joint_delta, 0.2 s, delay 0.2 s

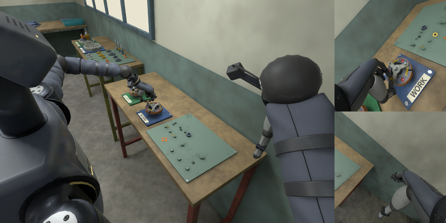R joints 100 60 -62 111 -101 98 -133, 506 -275 356, 0 0 -100, 100 0 0, 96, tips 15 -12 123, 21 106 124, 4 106 125, -13 107 122, -28 104 102. L joints 99 79 -113 96 95 -38 -7, 537 423 73, 0 0 -100, -93 37 0, 5, tips 18 -32 107, 18 -60 108, 6 -44 67, -10 -41 60, -21 -40 55. Torso joints 702. Base. Camera 131 -389 672, 45 67 -60, 83 -56 0

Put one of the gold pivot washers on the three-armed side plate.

L495499499500497506502497t500499499i501503499m500501500r500500500l500500500
